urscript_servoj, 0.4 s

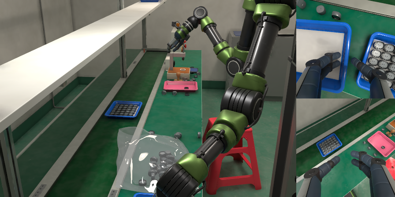R joints 43 2 133 48 -103 89, 468 -444 364, 52 -30 -80, -50 -86 0, 26, tips 0 -22 145, 12 21 146, -12 21 147. L joints 60 26 55 31 -98 36, 416 653 68, 23 18 -96, 20 -97 -14, 25, tips 0 22 146, 12 -20 146, -12 -20 146. Torso joints 708. Base. Camera 312 1316 749, 15 -92 -36, -99 -16 -2
servoj([0.7492, 0.0369, 2.3222, 0.8424, -1.7890, 1.5527]) # right
rq_move(202) # right
set_thumb([0.000, -0.022, 0.145]) # right
set_index([0.012, 0.021, 0.146]) # right
set_middle([-0.012, 0.021, 0.147]) # right
servoj([1.0400, 0.4593, 0.9613, 0.5386, -1.7079, 0.6222]) # left
rq_move(204) # left
set_thumb([0.000, 0.022, 0.146]) # left
set_index([0.012, -0.020, 0.146]) # left
set_middle([-0.012, -0.020, 0.146]) # left
set_torso([0.708])
set_base([0.000, 0.000, 0.0000])

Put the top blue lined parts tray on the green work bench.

servoj([1.0396, 0.4667, 0.9375, 0.5371, -1.6921, 0.6133]) # left
rq_move(236) # left
set_thumb([0.000, 0.013, 0.146]) # left
set_index([0.012, -0.012, 0.146]) # left
set_middle([-0.012, -0.012, 0.147]) # left
set_base([0.000, 0.000, 0.0002])
